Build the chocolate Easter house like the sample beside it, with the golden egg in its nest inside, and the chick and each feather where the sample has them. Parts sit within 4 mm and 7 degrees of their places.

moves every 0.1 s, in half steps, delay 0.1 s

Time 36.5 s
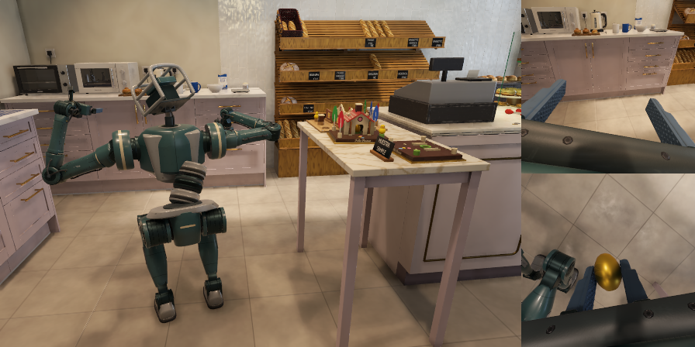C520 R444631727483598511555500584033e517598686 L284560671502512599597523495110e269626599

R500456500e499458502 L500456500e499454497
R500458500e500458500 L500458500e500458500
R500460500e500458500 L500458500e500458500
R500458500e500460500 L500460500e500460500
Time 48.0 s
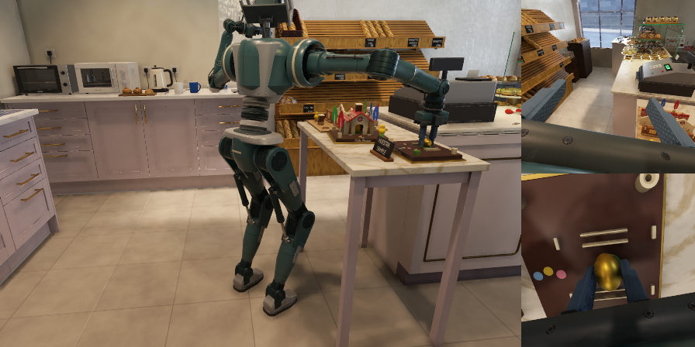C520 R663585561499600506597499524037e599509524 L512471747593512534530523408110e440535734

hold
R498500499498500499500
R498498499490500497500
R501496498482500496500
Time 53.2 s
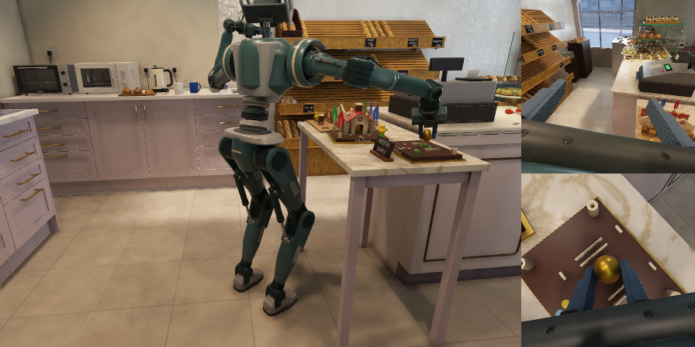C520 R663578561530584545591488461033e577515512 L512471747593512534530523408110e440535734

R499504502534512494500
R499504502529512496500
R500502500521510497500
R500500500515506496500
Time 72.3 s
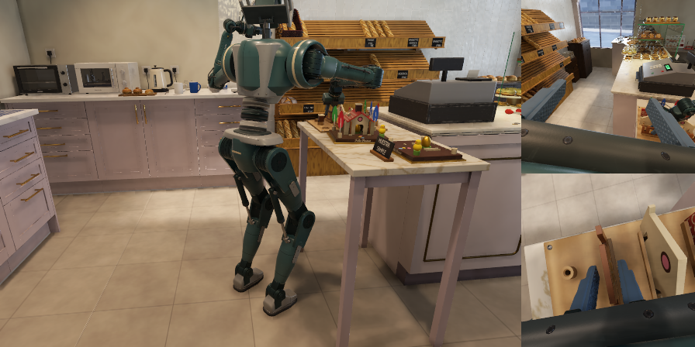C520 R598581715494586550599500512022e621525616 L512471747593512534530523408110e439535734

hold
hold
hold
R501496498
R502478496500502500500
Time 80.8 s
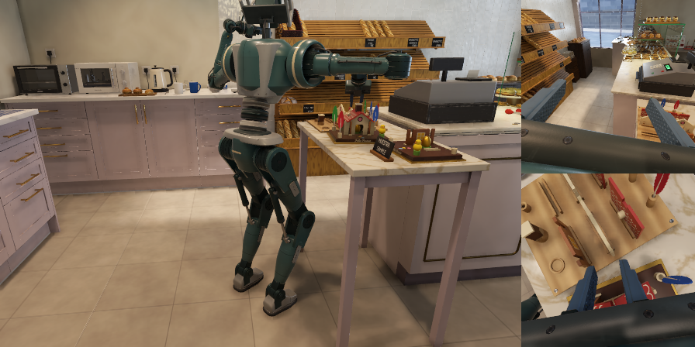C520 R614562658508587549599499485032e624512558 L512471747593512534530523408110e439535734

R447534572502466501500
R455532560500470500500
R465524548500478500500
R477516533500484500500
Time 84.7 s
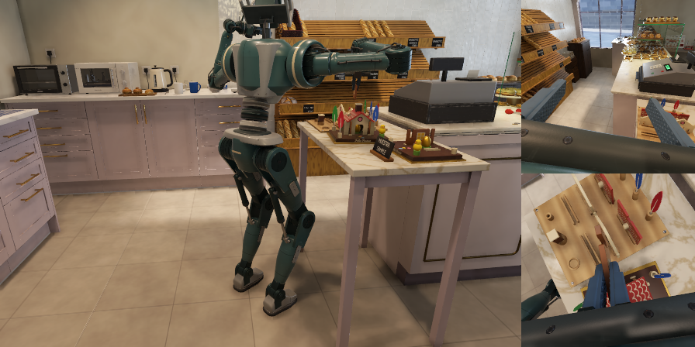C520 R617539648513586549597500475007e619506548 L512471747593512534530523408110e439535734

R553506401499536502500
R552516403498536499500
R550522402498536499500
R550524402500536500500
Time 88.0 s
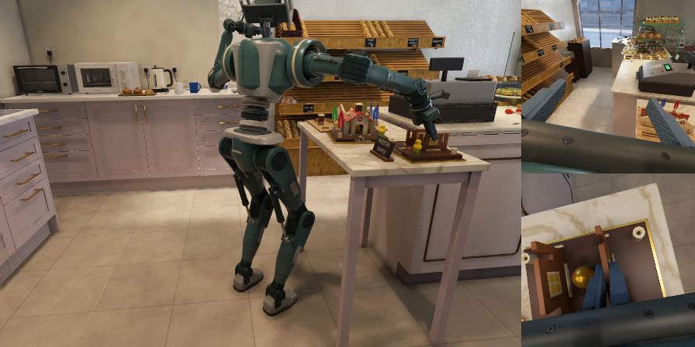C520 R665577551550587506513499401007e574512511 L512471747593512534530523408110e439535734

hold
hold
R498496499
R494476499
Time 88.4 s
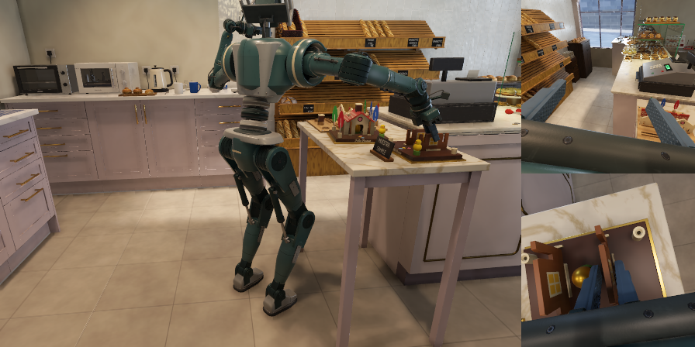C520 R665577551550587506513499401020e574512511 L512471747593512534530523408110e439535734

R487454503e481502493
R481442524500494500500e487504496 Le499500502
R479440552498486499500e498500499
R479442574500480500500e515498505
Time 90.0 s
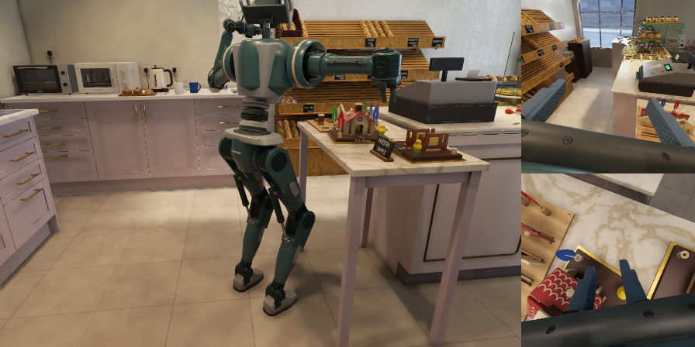C520 R643551621535587534570499429032e603510528 L512471747593512534530523408110e439535734

R470500606500472500500
R469500605500472500500
R469502605500470500500e550492585
R467504604500470500500e544490584
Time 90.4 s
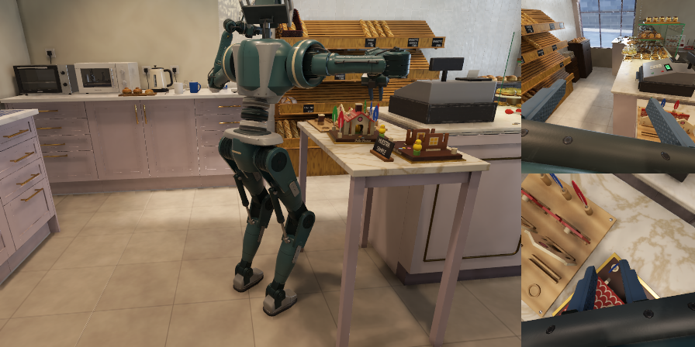C520 R635552647526588540586499449032e620509550 L512471747593512534530523408110e439535734

R467504604502472501500e537492592
R469508603500472500500
R469510603500470500500
R468514602502472501500
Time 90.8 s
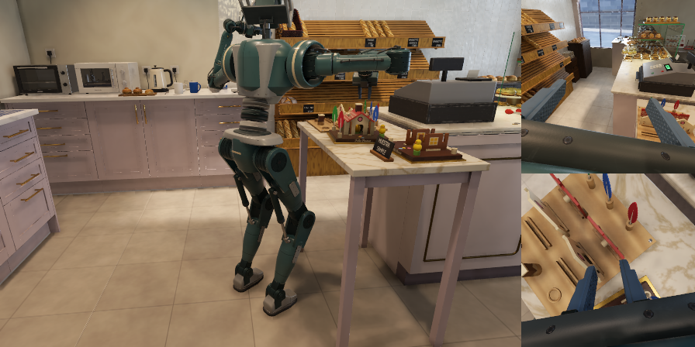C520 R629553667517588544594499466032e626508565 L512471747593512534530523408110e439535734

R468516602502472501500
R469518600500472500500
R469520600500472500500
R469522600500472500500
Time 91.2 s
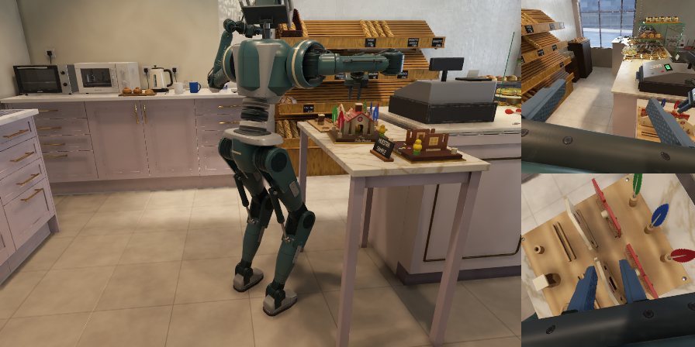C520 R622557689507588547599499487032e629509587 L512471747593512534530523408110e439535734

R468522596500472500500
R473518582500476500500e482508578
R479516565502482501500e482506565
R487510545502488501500
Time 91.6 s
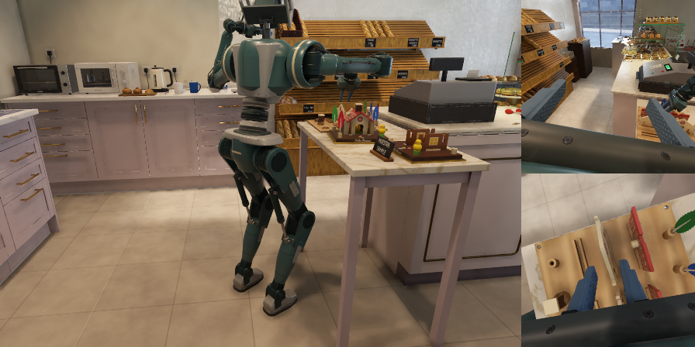C520 R616561709497588547600500507032e626512607 L512471747593512534530523408110e439535734

R494506526500492500500
R498502513
hold
hold
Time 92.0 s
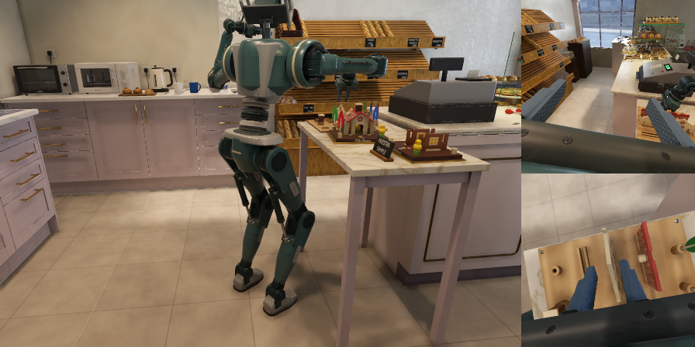C520 R614563714495588546599500512032e624513614 L512471747593512534530523408110e439535734

hold
hold
hold
R501500498
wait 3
R500518504
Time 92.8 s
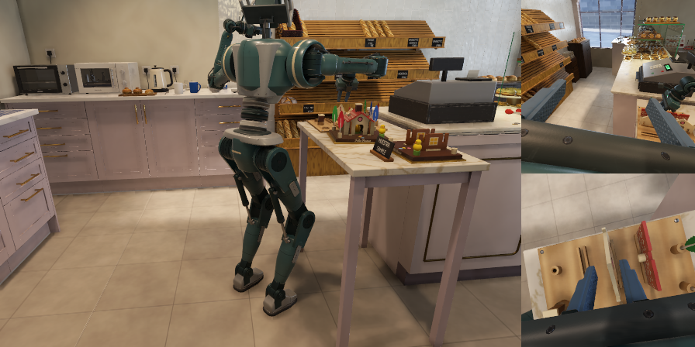C520 R614563714495588547599500512032e624513614 L512471747593512534530523408110e439535734

R500534509
R500538509
R502534510
R501530507
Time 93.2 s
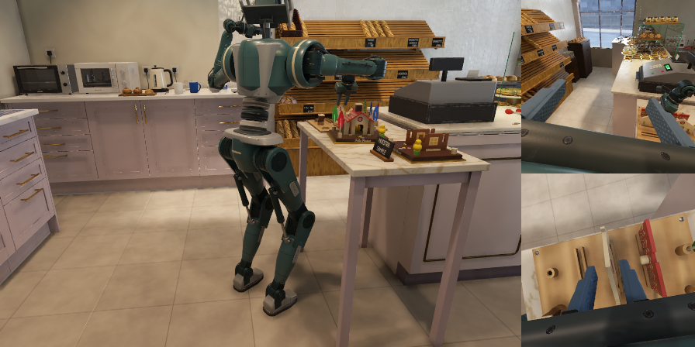C520 R614568716495588546599500512032e623516615 L512471747593512534530523408110e439535734

R500524504
R498514504
R498508504
hold
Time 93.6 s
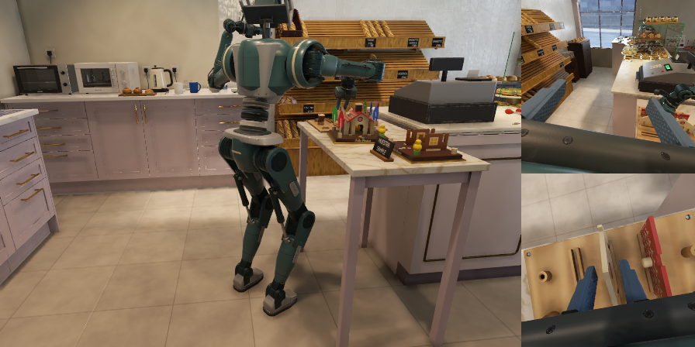C520 R614573717495588547599500512032e622519616 L512471747593512534530523408110e439535734

R500502500
R501502498500500500475
hold
hold
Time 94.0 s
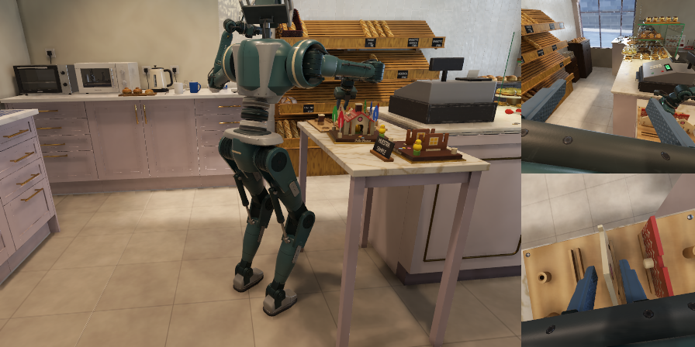C520 R614574717495588547599500512030e622519617 L512471747593512534530523408110e439535734

hold
hold
hold
R500496500
R500480500
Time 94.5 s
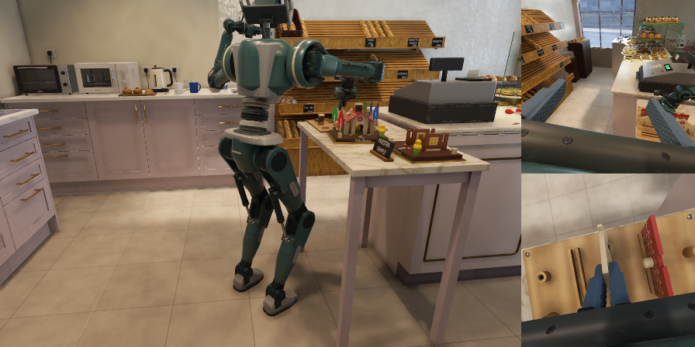C520 R614574717495588547599500512007e622519617 L512471747593512534530523408110e439535734

R500456500
R502430496
R504412491
R511410472
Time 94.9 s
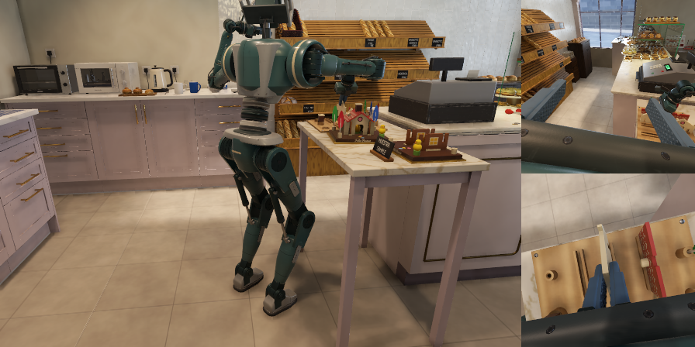C520 R614565717495588547599500512007e623515616 L512471747593512534530523408110e439535734

R517414452
R525428432
R531442419
R535458410
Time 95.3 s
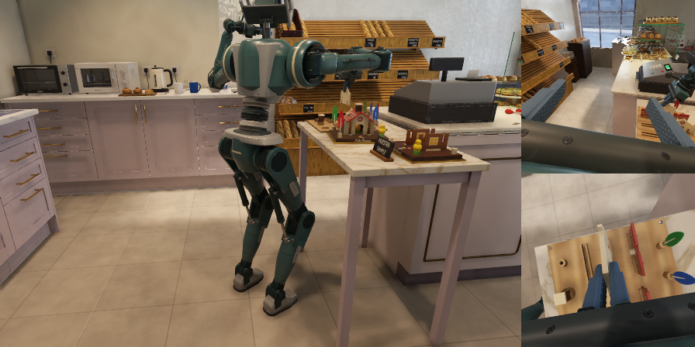C520 R618547707495588547599500511007e626507607 L512471747593512534530523408110e439535734

R537470407
R537480402e506492405
R537486402
R537490402
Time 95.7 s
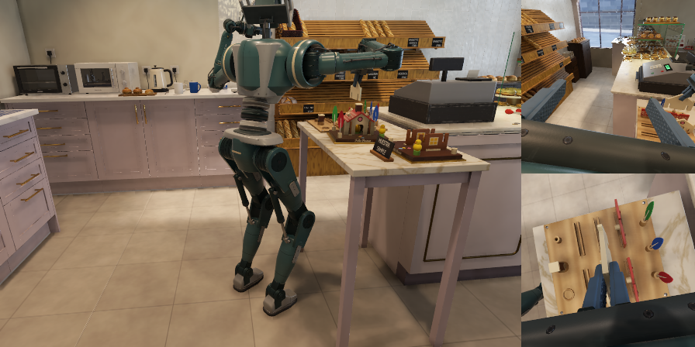C520 R626540686495588547599500511007e629505587 L512471747593512534530523408110e439535734

R537490402
R538492400
R538490400500498500500
R539490403
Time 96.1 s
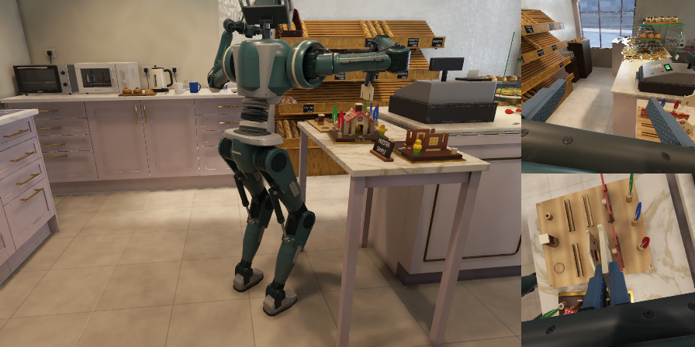C520 R634537665495588547599500511007e627506567 L512471747593512534530523408110e439535734

R539490403
R537490402
R537490402
R537490402
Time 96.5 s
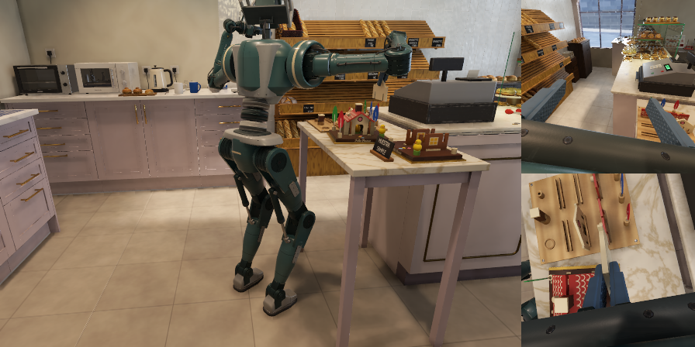C520 R643535640495588547599499512007e618508546 L512471747593512534530523408110e439535734

R537492402
R537498402
R540504401
R539510403
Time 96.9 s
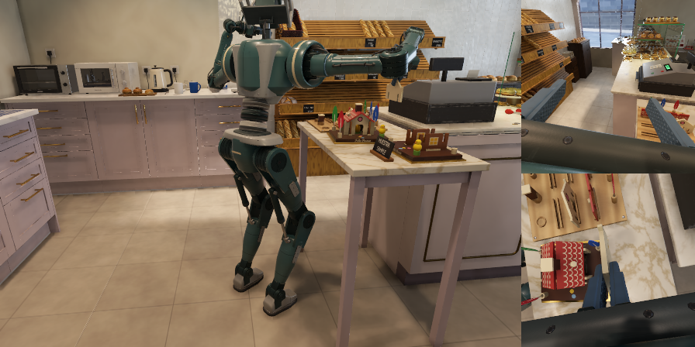C520 R651533621495588547599500512007e612508537 L512471747593512534530523408110e439535734

R537516402
R536522404
R536528404
R535534406
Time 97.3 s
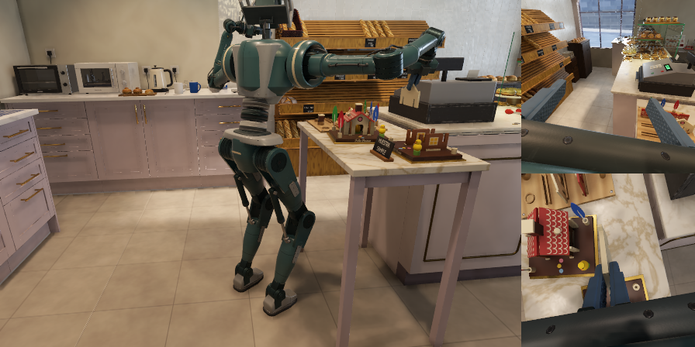C520 R659537599495588547599500512007e605509529 L512471747593512534530523408110e439535734

R536538409
R535540410
R532538411
R528532425
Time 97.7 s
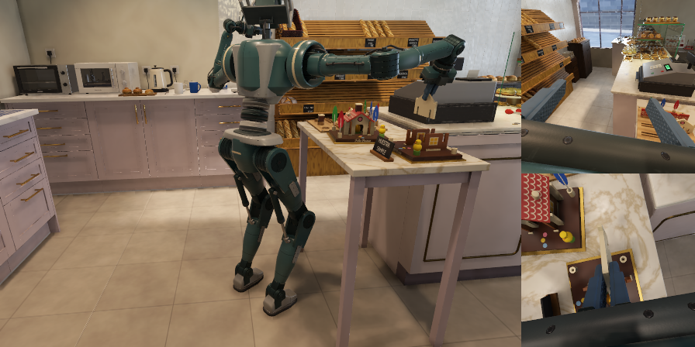C520 R667545579494588547599500512007e601509526 L512471747593512534530523408110e439535734

R523526440
R516518459
R510510476
R504504491
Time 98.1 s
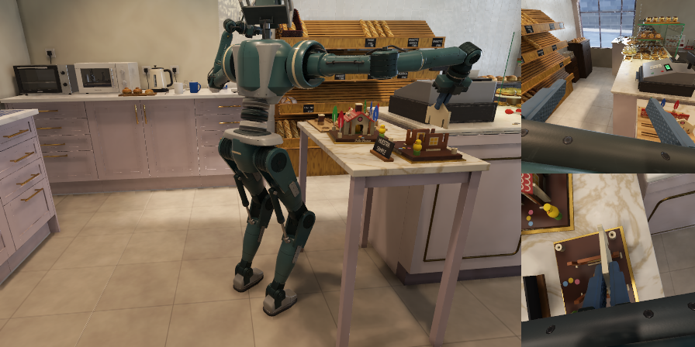C520 R672551564494588546599500512007e601509526 L512471747593512534530523408110e439535734

hold
R500500500
hold
hold
R501510498498500499500
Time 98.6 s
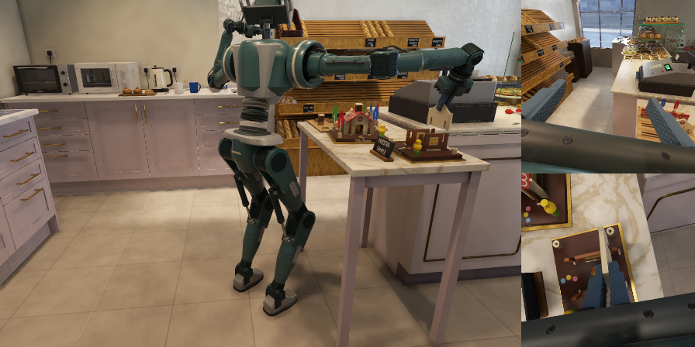C520 R672552564495589546599500512007e601509526 L512471747593512534530523408110e439535734

R502522496
R501532498
R500536500
R500536500
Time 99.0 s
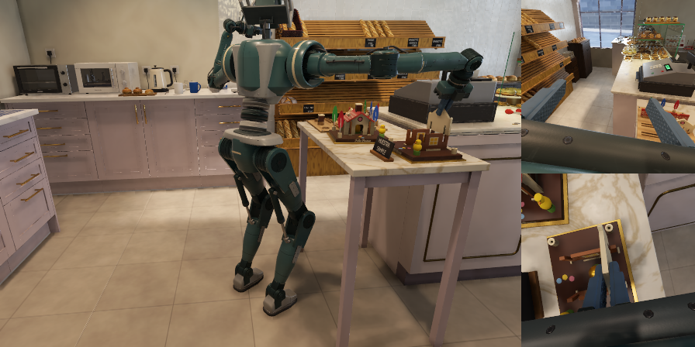C520 R672557563495589545599500512007e601509526 L512471747593512534530523408110e439535734

R500530500
R500530500
R500528500
R501530498
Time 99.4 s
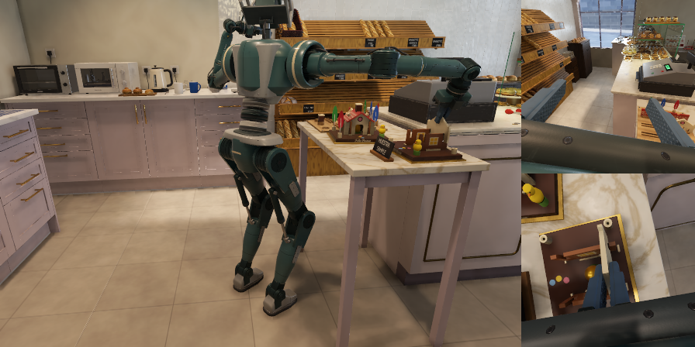C520 R672564563495589545599500512007e601509526 L512471747593512534530523408110e439535734

R501530498
R500526500
R500516500
R498508499
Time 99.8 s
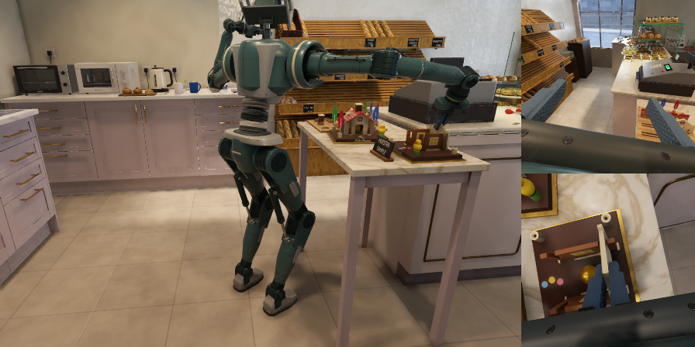C520 R673570563495589545599499512007e602509526 L512471747593512534530523408110e439535734

R498504499500500500515
R500502500
hold
hold
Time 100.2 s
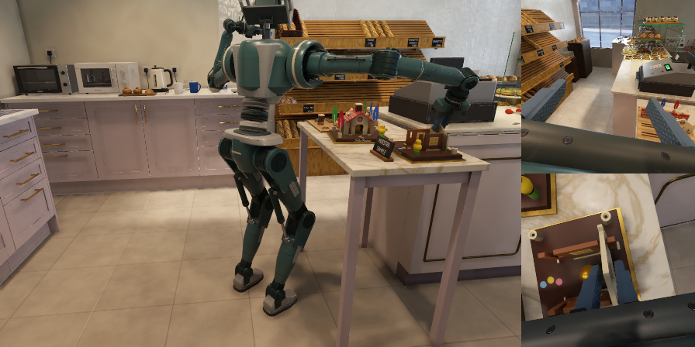C520 R672571563495589545599499512022e602509527 L512471747593512534530523408110e439535734

R500496500
R501476494
R500454491
R496440498
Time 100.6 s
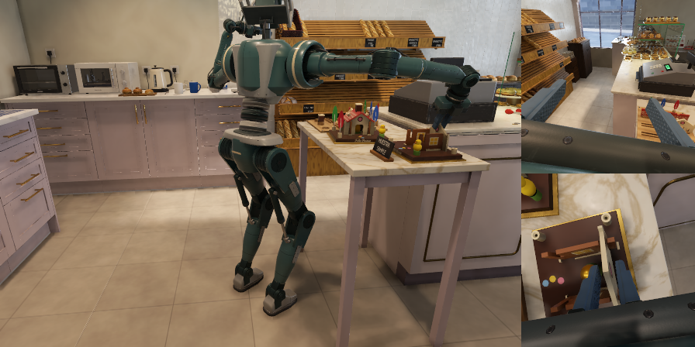C520 R673567562495589545599499512022e602509526 L512471747593512534530523408110e439535734

R489438517500500500510
R475454550
R463472580
R457484592
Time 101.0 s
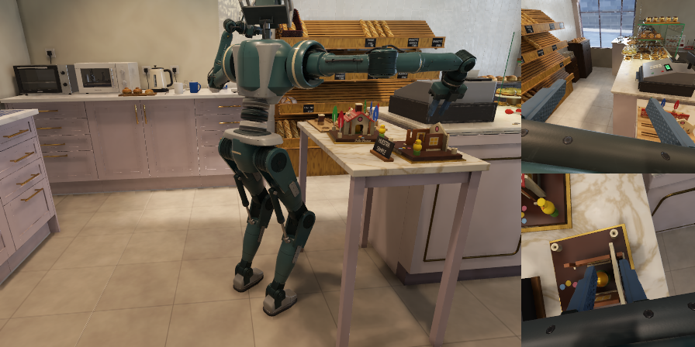C520 R669556569495589545599499512032e599508524 L512471747593512534530523408110e439535734

R456492594
R456494594
R455494596
R455494596
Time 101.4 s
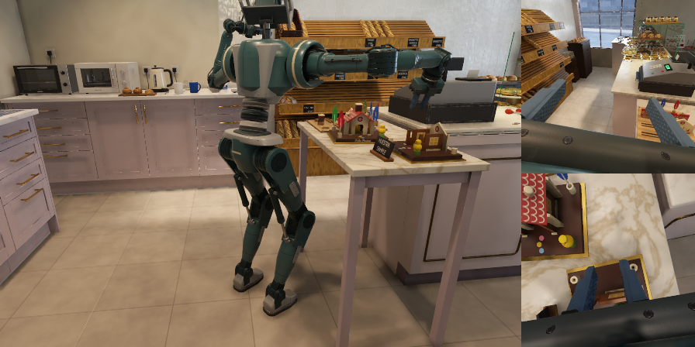C520 R659554590495589545599499512032e599507524 L512471747593512534530523408110e439535734

R455494596502500501500
R456496594
R456494594
R454494593
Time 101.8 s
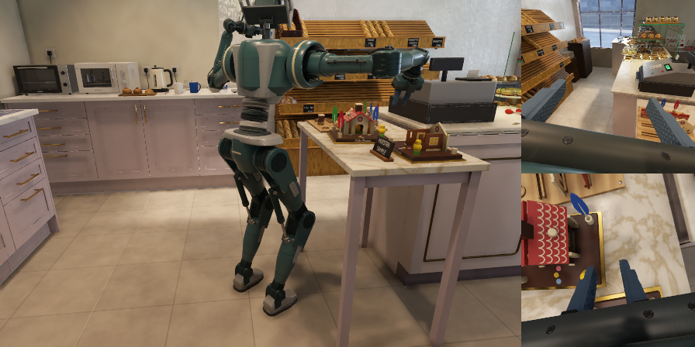C520 R649553612495589546599499512032e603508528 L512471747593512534530523408110e439535734

R456496594
R456498594
R456500594e542506554 Le500500500
R456506594
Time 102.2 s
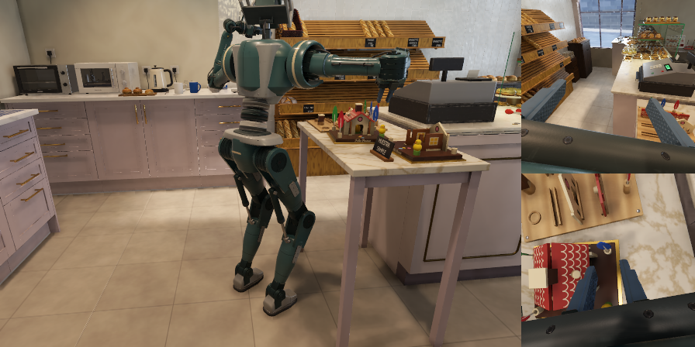C520 R638552635495589546599500512032e614512540 L512471747593512534530523408110e439535734

R456510594
R454520593
R457522592
R458526591
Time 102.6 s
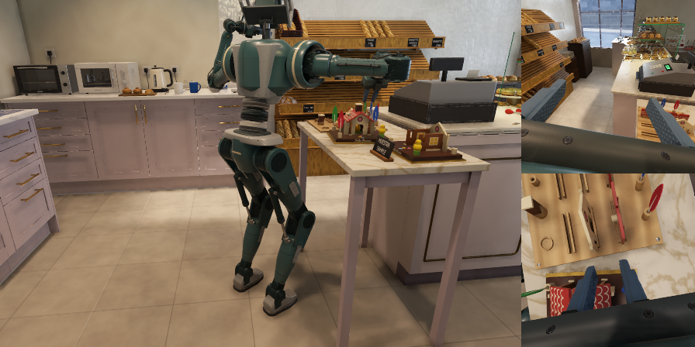C520 R629555653495589546599499512032e621513552 L512471747593512534530523408110e439535734

R459528587e526512579
R463524575e519506570
R473518560
R481512539
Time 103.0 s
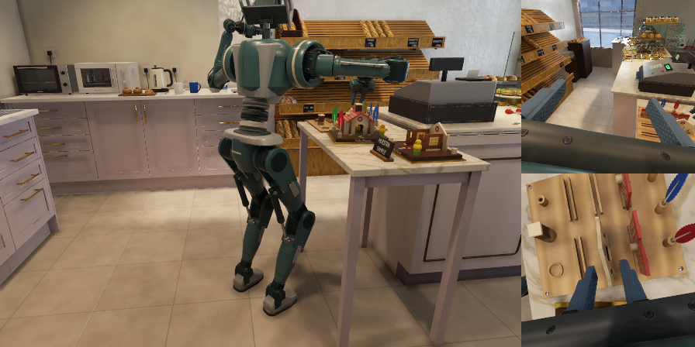C520 R621561671495589546599500512032e627516569 L512471747593513534530523408110e439535734

R489506523
R495504511
hold
hold
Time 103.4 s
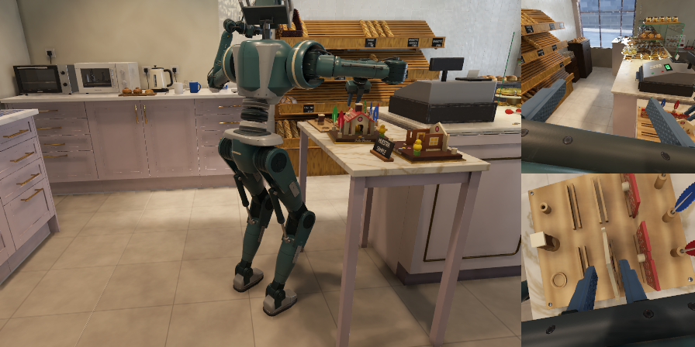C520 R619562676495588546599499512032e628517576 L512471747593512534530523408110e439535734

hold
R500516504
R500534509502502501500
R499540511
R500536509
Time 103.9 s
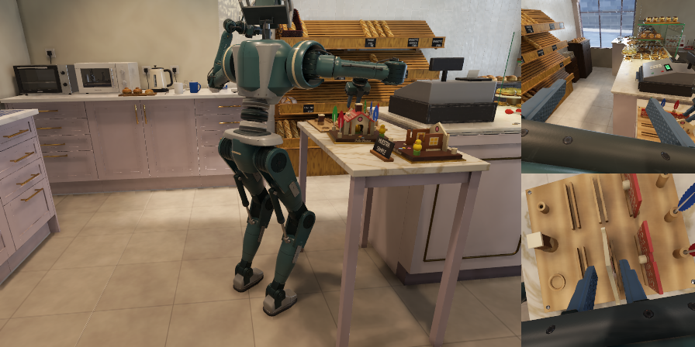C520 R619567677495588547599500511032e628519577 L512471747593512534530523408110e439535734

R499530506
R497522505
R498516504
R501510503
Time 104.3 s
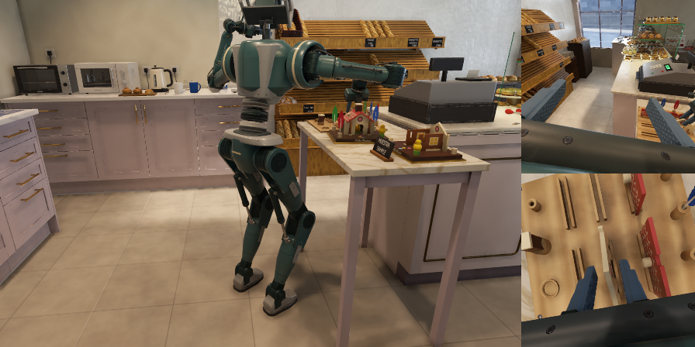C520 R618573678495588547599500511032e628521578 L512471747593512534530523408110e439535734

hold
R500500500
R500500500500500500475
hold
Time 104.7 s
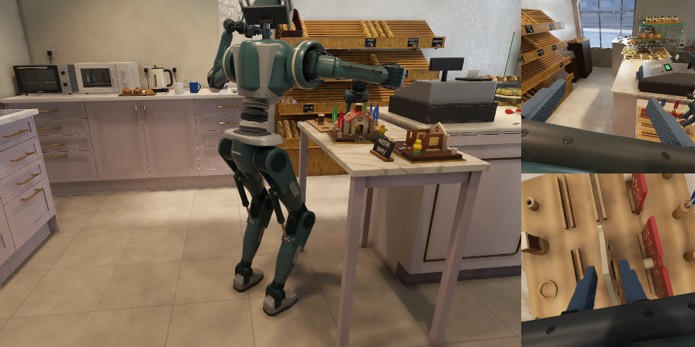C520 R618574679495588547599500511032e628522578 L512471747593512534530523408110e439535734

hold
hold
hold
hold
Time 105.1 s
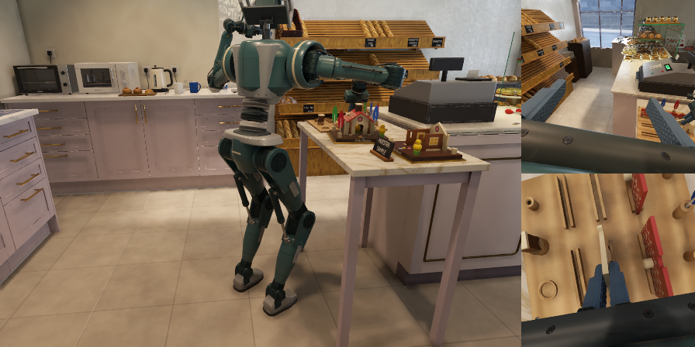C520 R619574679495588547599500511007e628522578 L512471747593512534530523408110e439535734

R501496498
R502480496
R502460492
R505440476
R510424461
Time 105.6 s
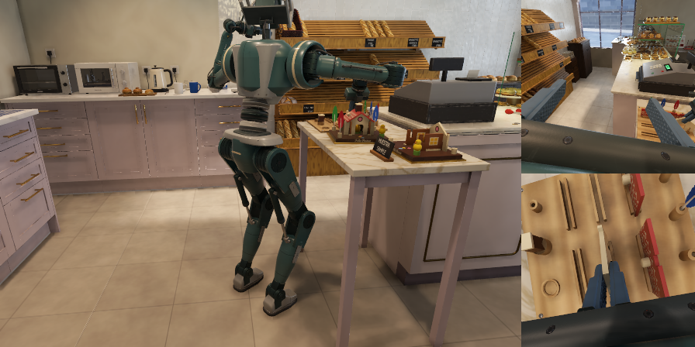C520 R619570678495588547599500511007e628520577 L512471747593512534530523408110e439535734

R516416450
R517416444
R519424434
R523438422
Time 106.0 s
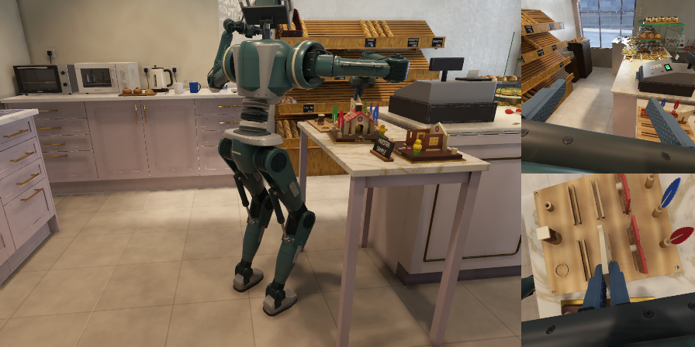C520 R622552668495588547599500511007e627514567 L512471747593512534530523408110e439535734

R525454412
R528468407
R528482402
R529492401498498499500
